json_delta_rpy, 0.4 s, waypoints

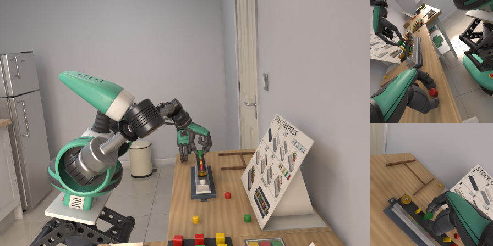R 484 66 119, 1 3 -100, 98 22 1, 14, tips 15 30 124, 24 59 126, 6 59 125, -10 43 56, -22 42 51. L 401 311 15, 0 0 -100, -18 98 0, 26, tips 15 -25 124, 24 -66 125, 6 -68 125, -10 -40 66, -21 -39 60. Base. Camera 468 -1352 544, -3 98 -21, 100 1 -7

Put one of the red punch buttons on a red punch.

{"right": {"position": {"x": 0.0, "y": -0.7, "z": -7.5}, "grip": 0.00, "thumb": {"thumb_x": 1.5, "thumb_y": 8.9, "thumb_z": -2.0}, "index": {"index_x": -0.8, "index_y": -4.0, "index_z": -0.7}, "middle": {"middle_x": -0.2, "middle_y": -2.8, "middle_z": -1.6}, "ring": {"ring_x": -0.1, "ring_y": 0.3, "ring_z": -0.2}, "little": {"little_x": 0.3, "little_y": 0.0, "little_z": 0.0}}, "left": {"position": {"x": -0.1, "y": -0.1, "z": 0.4}, "rotation": {"roll": 0.0, "pitch": -0.1, "yaw": 0.0}, "grip": 0.14, "thumb": {"thumb_x": -0.9, "thumb_y": -7.5, "thumb_z": 0.0}, "index": {"index_x": 0.0, "index_y": 7.4, "index_z": 0.0}, "middle": {"middle_x": 0.5, "middle_y": 6.6, "middle_z": 0.0}, "little": {"little_x": -0.1, "little_y": 0.0, "little_z": -0.1}}}
